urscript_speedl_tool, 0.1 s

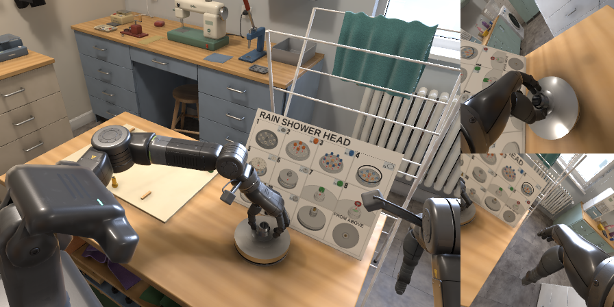R 330 494 372, 0 100 0, 55 0 84, 96, tips 15 -12 123, 21 106 124, 4 106 125, -13 107 122, -28 104 102. L 117 688 617, 0 100 2, -96 -1 27, 44, tips 15 -17 124, 24 -76 126, 6 -75 125, -10 -40 63, -21 -39 56. Base. Camera 748, 2 58 81, 100 -3 0

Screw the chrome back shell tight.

speedl(in_tool([0.000, 0.000, 0.000, 0.00, 0.00, 0.00]), a=5) # right
rq_move(0) # right
set_thumb([0.000, 0.000, 0.000]) # right
set_index([0.000, 0.000, 0.000]) # right
set_middle([0.000, 0.000, 0.000]) # right
set_ring([0.000, 0.000, 0.000]) # right
set_little([0.000, 0.000, 0.000]) # right
speedl(in_tool([0.002, -0.005, -0.001, -0.03, 0.03, -1.51]), a=5) # left
rq_move(141) # left
set_thumb([0.000, 0.000, 0.000]) # left
set_index([0.000, 0.000, 0.000]) # left
set_middle([0.000, 0.000, 0.000]) # left
set_ring([0.000, 0.000, 0.011]) # left
set_little([0.001, 0.000, 0.015]) # left
set_base([0.000, 0.000, 0.00])
